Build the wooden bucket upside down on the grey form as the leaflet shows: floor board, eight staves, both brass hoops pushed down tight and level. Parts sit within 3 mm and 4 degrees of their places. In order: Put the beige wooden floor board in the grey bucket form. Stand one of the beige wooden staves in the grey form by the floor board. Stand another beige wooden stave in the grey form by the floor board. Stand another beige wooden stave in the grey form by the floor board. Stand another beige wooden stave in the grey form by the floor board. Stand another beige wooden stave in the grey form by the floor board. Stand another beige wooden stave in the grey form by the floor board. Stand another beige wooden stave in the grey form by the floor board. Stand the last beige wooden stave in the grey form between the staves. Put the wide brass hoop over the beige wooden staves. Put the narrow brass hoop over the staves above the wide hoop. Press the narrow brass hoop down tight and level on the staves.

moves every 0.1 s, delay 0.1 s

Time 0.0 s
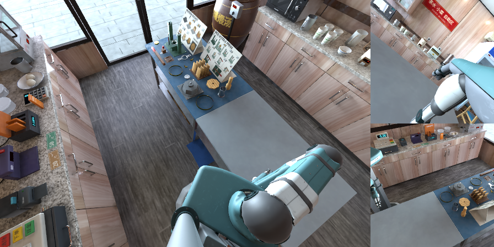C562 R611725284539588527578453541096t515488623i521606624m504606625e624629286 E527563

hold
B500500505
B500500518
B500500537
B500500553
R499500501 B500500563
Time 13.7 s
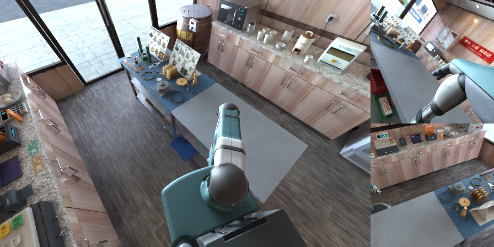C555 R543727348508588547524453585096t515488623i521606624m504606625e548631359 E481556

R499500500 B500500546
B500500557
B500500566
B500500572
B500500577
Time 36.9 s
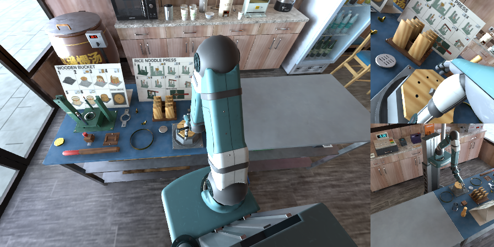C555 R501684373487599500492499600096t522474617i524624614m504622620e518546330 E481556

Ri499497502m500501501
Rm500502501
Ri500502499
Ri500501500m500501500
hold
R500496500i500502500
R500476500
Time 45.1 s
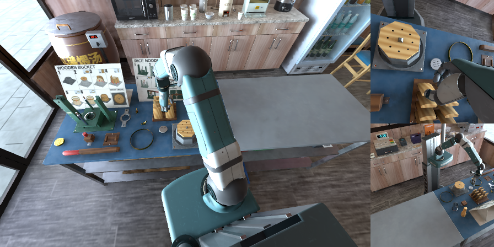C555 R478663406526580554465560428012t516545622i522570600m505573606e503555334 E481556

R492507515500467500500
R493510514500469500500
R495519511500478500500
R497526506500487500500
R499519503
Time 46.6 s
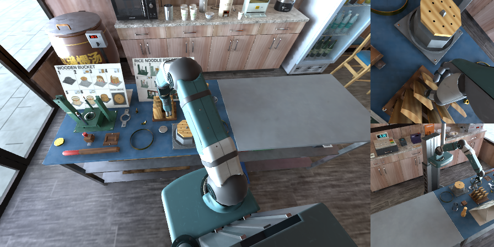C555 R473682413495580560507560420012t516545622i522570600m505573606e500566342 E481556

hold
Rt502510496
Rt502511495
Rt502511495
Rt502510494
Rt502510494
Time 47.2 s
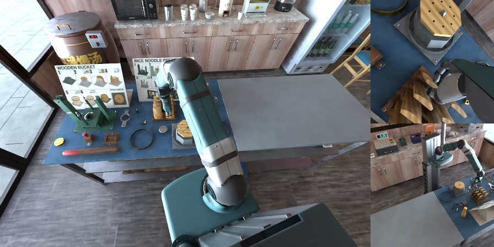C555 R473681413495580560507560420005t518552619i522570600m505574605e500566343 E481556

Rt501510494
Rt501510494
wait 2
R501487493
R502472485
R502457483501501500500
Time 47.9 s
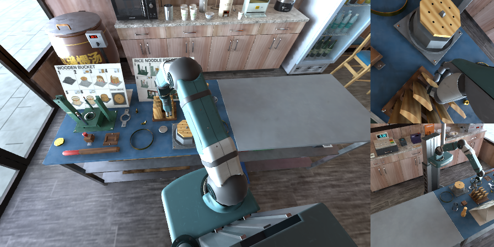C555 R473678411495580560507560420004t519554618i522571600m505575606e501561339 E481556

R502451485500502500500t502509495
R502446488500507500500
R504448490500515500500
R507464492500529500500
R510482494499540500500t501509495
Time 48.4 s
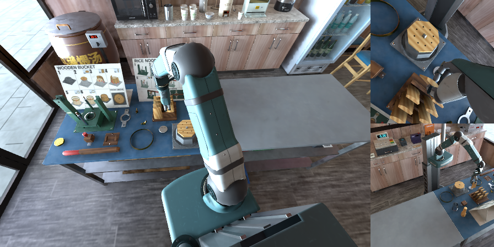C555 R475653404504579561494561421004t519555618i522572600m505575606e506547327 E481556

R511495495499545500500
R512499496500546500500
R512500496500546500500
R512500497499546500500
R512500497499546500500
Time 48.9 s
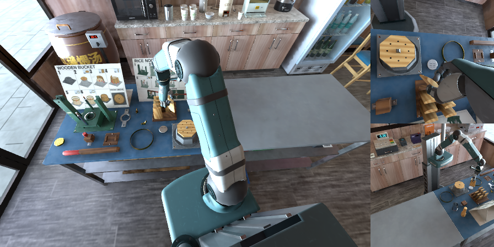C555 R483650401546580539438560450004t519555618i522572600m505575606e507548328 E481556

R513500497500546500500
R514500497500546500500
R514500498500546500500
R514500498500546500500
R515500498500546500500
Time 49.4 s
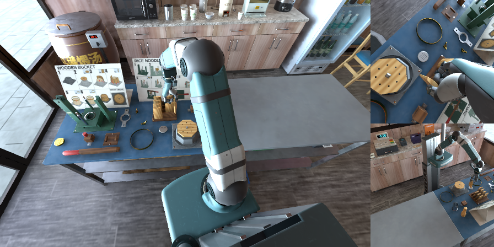C555 R490650398559580491421560512004t519555618i522572600m505575606e511548330 E481556

R516500498500546500500
R517500498501545500500
R517500497501545500500
R517501496500545500500
R516511495500542500500
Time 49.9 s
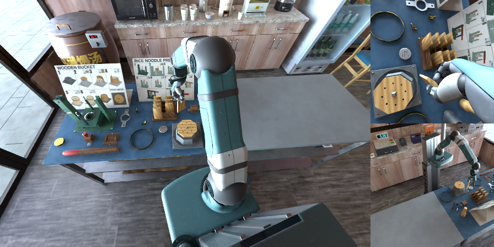C555 R498650395533580450456560567004t519555618i522572600m505575606e517546330 E481556

R514523493500536500500
R508537493500522500500
R503543493
R500531496
R500512498
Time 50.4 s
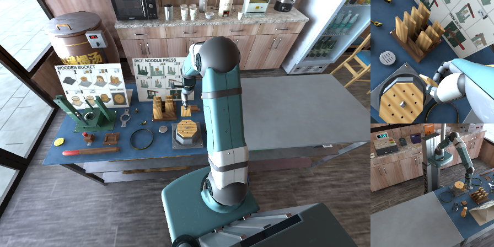C555 R502666391510580440487560579004t519555618i522572600m505575606e518550334 E481556

hold
hold
R499512500
R498524499
R499527497
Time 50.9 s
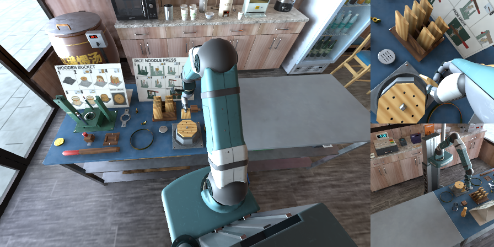C555 R502671391510580441487560579004t519555618i522572600m505575606e518552337 E481556

R500523496
R501514492
R501507490
R501502490
R501502490
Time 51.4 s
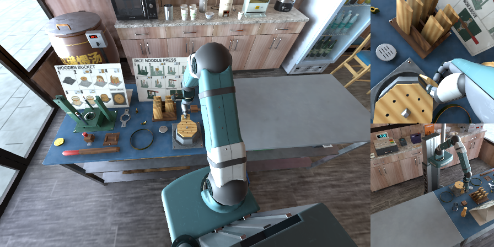C555 R502679387510580441487560579004t519555618i522572600m505575606e517553338 E481556

R500502492
R500503494
hold
hold
Rm500499501
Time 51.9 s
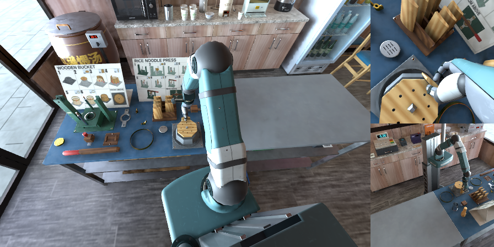C555 R502680384510580441487560579004t519554618i522571600m505575605e517553338 E481556

R500501499
Rt497491504i500499500m500499500
Rt496489505
Rt496489504i500501500
Rt499494502i500501500m500501500
Rt501501500
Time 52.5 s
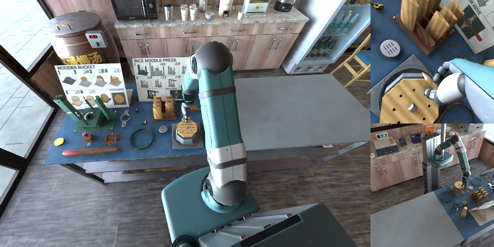C555 R502680384510580441487560579014t515544623i522571600m505574605e517553338 E481556

Rt501503499
Rt501504499
hold
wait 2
R501482500
R499465501500497500500
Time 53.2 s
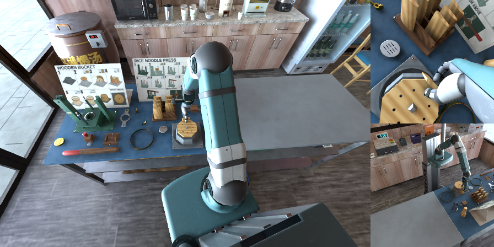C555 R502678384510580441487560579011t517547622i522572600m505575605e517552336 E481556

R491462504500485500500
R482472508500471500500
R476486511499461500500
R474496511499457500500
R474500510500456500500
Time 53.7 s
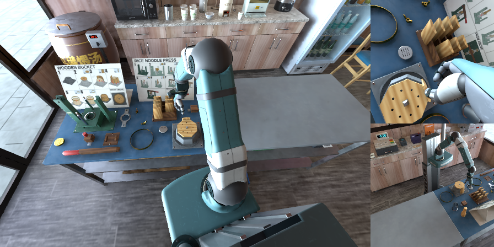C555 R494666389538580454449560562011t517547622i522572600m505575605e513550333 E481556

R474500511500455500500
R474500511500454500500
R474501510500455500500
R475501510500455500500
R476501510500455500500
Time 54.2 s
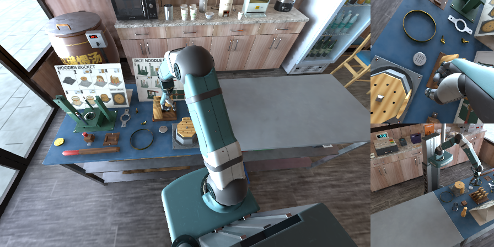C555 R481666396560580496420560505011t517547622i522572600m505575605e504555335 E481556

R476500511500454500500
R476500510500455500500
R476500511500455500500
R477501511500455500500
R478501513500455500500
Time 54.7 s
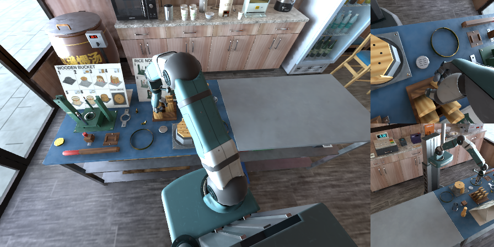C555 R468666403544580541442560445011t517547622i522572600m505575605e497559336 E481556

R477501514500454500500
R477500514500454500500
R478502514501456501500
R483514511501465500500
R488524508500475500500
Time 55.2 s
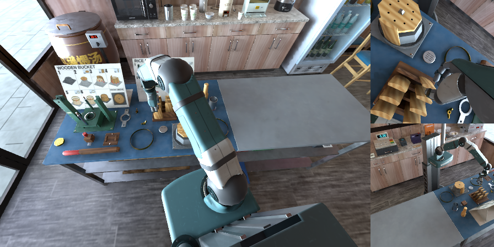C555 R455669411502580560497560420011t517547622i522572600m505575605e492565338 E481556

R493520505500487500500
hold
hold
hold
R501509500
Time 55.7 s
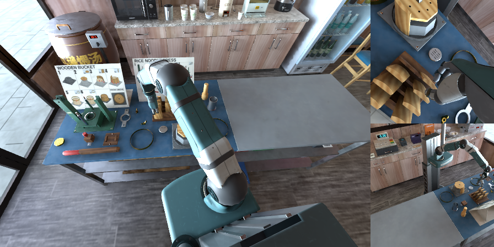C555 R453674412495580560506560420011t517547622i522572600m505575605e491568339 E481556

R501517500
R501520500
R500516501
R500510500
hold
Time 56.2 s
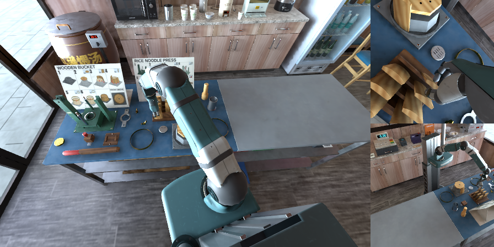C555 R453681412496580560506560420011t517547622i522572600m505575605e490573341 E481556

hold
hold
Rt502510495
Rt502511495
Rt502511495
Rt502510494
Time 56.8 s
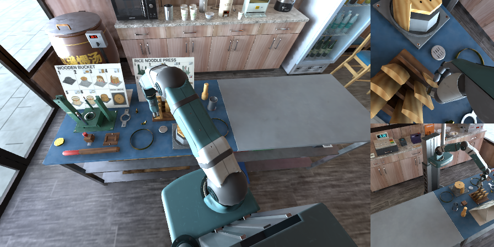C555 R453681412495580560506560420005t518554619i522572600m505576605e490573341 E481556

R500501500t502510494
hold
hold
Rt502508495
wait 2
R501487492
R502472485
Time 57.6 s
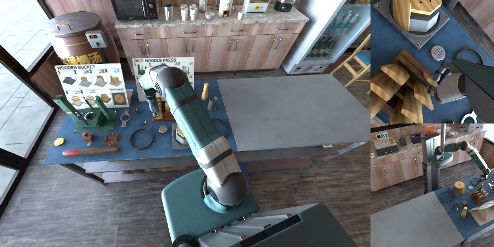C555 R453681411496580560506560420004t519555618i522572599m505577605e490571340 E481556

R501455483
R502448485500501500500
R505445488500508500500
R510449490500518500500
R516465491500531500500
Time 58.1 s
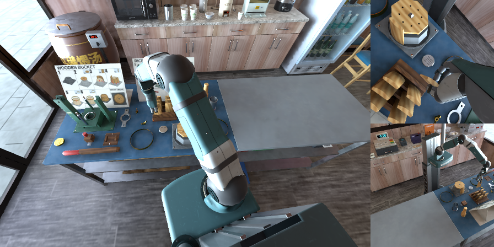C555 R455657404500579561500561421004t519556617i522573600m505576605e496554329 E481556

R521484493499541500500
R524495494499546500500
R525499495499547500500
R525499496500547500500
R525500496500547500500
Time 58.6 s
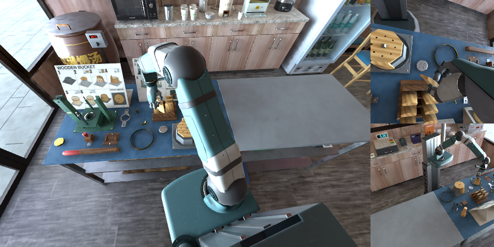C555 R468650400541580544445560442004t519556617i522573600m505576605e501550328 E481556

R525500497499547500500
R525500497499547500500
R526500497500547500500
R526500497500547500500
R526500497500547500500
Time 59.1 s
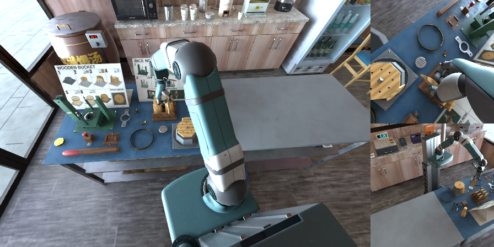C555 R483651396560580498420560503004t519556617i522573600m505576605e508548330 E481556

R527500498500547500500
R528500497500547500500
R528500496500546500500
R528500496500546500500
R529500496500547500500
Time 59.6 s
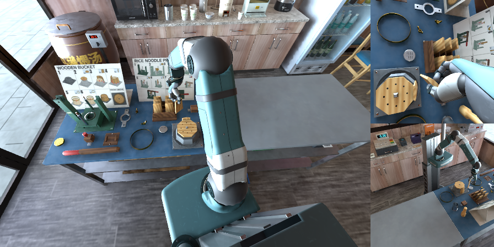C555 R496651393538580453450560562004t519556617i522573600m505576605e516545329 E481556

R529499495500547500500
R529500494500547500500
R529500494500547500500
R529502493500546500500
R526510492500543500500
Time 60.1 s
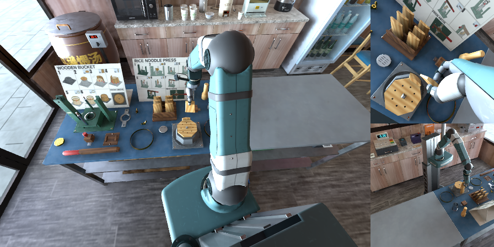C555 R509651389489580441514560578004t519556617i522573600m505576605e525541324 E481556

R522522490500537500500
R511537492500523500500
R501544494
R497531497
R498512499
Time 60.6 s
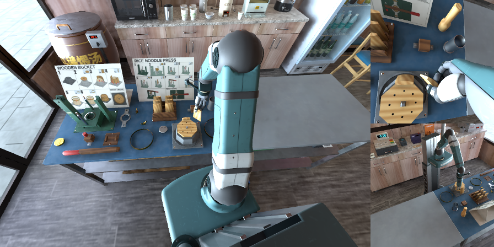C555 R515666386465580450547561564004t519556617i522573600m505576605e527544329 E481556

R500501499501500500500
hold
hold
R498512500
R497523500
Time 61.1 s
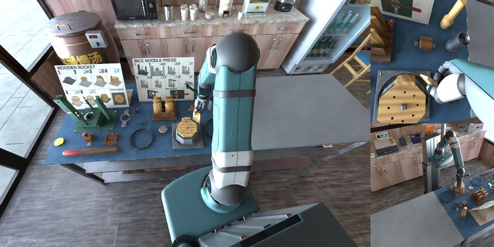C555 R515668386465580451547560565004t519556617i522573600m505576605e527545330 E481556

R496527499
R496523497
R495515494
R493507492
R493502492
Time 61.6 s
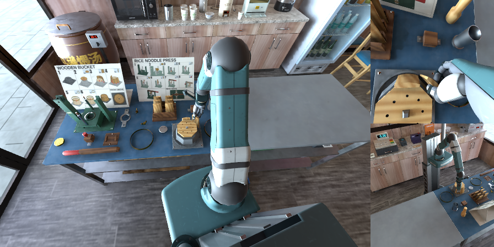C555 R513679384465580451546560565004t519556617i522573600m505576605e525549335 E481556

R494501492501501500500
R495502494
R496503496500500500500
hold
hold
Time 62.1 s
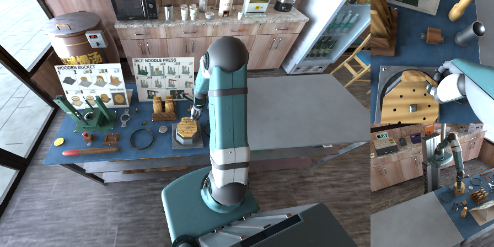C555 R510680381465580452547560565004t519556617i522573599m504576605e524549334 E481556

R500500499
Rt500508495
hold
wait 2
R499501499
hold
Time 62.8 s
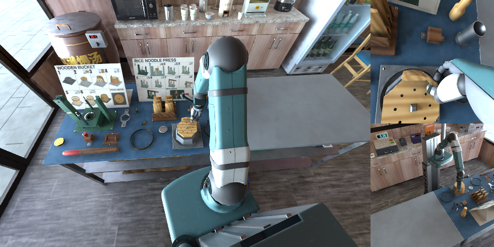C555 R510680381465580452547560565004t519556617i522573599m504576605e524549334 E481556

hold
hold
Rt498489505i500499500m500499500
Ri500499500
Rt497489505i500501500
Rt498494502i500501500m500501500
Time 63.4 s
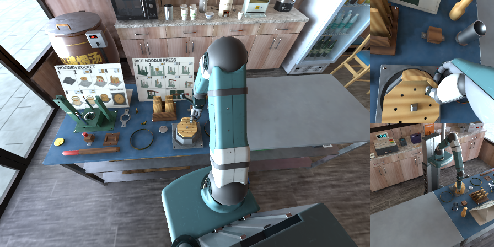C555 R510680381465580452547560565012t517547622i522572599m504576604e524549334 E481556

Rt500499500
Rt501502499
hold
Rm500499500
Rt500501500
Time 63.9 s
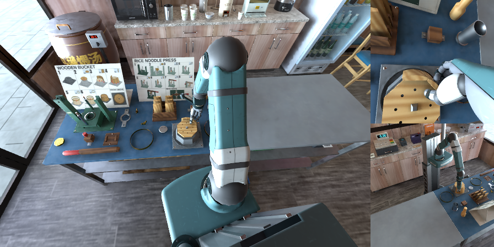C555 R510680381465580452547560565014t517546622i522573599m504576605e524549335 E481556

Rt500501500
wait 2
R500481500
R499464501500498500500
R494463506500485500500
R488473512499470500500
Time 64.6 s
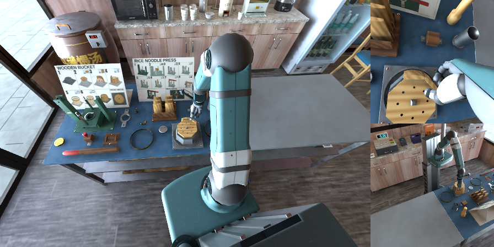C555 R509669382469580449541560569013t517547622i522573599m504576604e524544329 E481556

R483486518499459500500
R481495518500454500500
R481500517500453500500
R481501517500453500500
R481501516500454500500
